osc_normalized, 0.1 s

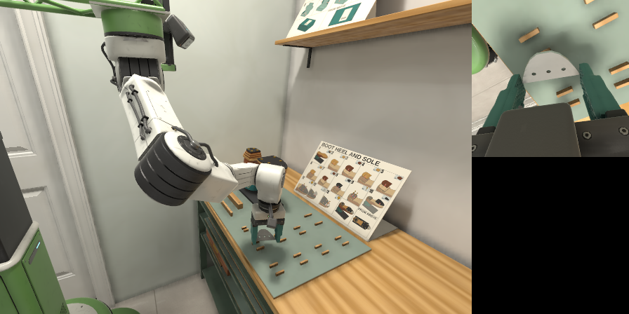R 636 -216 871, 1 3 -100, 95 -32 0, 69. Base. Camera 286 -680 1365, 42 84 -35, 90 -44 2

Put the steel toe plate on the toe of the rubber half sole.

[0.058, 0.057, 0.118, 0.035, 0.019, -0.286, -0.26, 0.000, 0.000, 0.000]
